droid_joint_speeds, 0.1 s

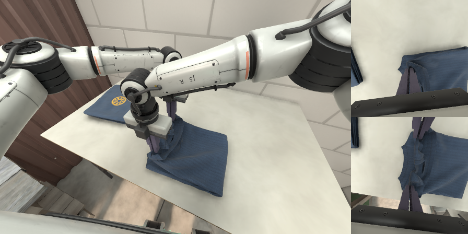R joints 112 -11 -109 85 -65 70 100, 358 118 109, -1 0 -100, -21 -98 0, 4. L joints 99 18 -102 77 101 -83 -136, 526 81 107, 0 0 -100, -22 -98 0, 4. Torso joints 332. Base. Head 8 46. Camera 150 11 502, 69 10 -72, 14 -99 0

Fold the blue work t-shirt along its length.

[-0.24, -0.21, -0.17, -0.25, -0.12, -0.13, -0.03, 1.00, -0.07, 0.06, -0.31, -0.02, 0.02, 0.33, -0.12, 0.96, 0.003, 0.000, 0.000, 0.00, 0.00, 0.00]
